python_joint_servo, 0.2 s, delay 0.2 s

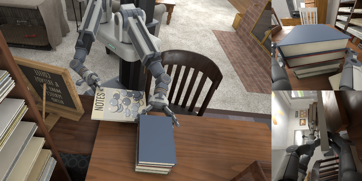R joints -39 63 88 105 -56 60, 387 357 792, -6 100 -5, 0 -5 -100, 9, tips 0 4 132, 12 29 148, -12 30 148. L joints 77 66 12 99 -41 -26, 333 689 809, 80 57 -21, 57 -82 -6, 126, tips 0 82 142, 12 -99 131, -12 -79 143. Torso joints 522. Camera 740 942 1448, -52 -50 -69, -75 66 8
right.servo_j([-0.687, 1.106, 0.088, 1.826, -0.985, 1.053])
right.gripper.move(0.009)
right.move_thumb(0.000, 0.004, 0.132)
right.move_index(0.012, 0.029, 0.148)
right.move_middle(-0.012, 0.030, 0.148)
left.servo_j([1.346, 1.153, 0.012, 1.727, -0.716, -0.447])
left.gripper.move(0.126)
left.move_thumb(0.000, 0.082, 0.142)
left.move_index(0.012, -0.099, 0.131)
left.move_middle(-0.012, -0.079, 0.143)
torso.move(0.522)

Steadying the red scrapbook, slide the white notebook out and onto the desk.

right.servo_j([-0.626, 1.081, 0.075, 1.796, -1.071, 1.044])
right.gripper.move(0.000)
right.move_thumb(0.000, 0.016, 0.121)
right.move_index(0.012, 0.015, 0.145)
right.move_middle(-0.012, 0.015, 0.145)
left.servo_j([1.344, 1.122, 0.018, 1.764, -0.717, -0.495])
left.move_thumb(0.000, 0.067, 0.148)
left.move_index(0.012, -0.101, 0.129)
left.move_middle(-0.012, -0.063, 0.148)
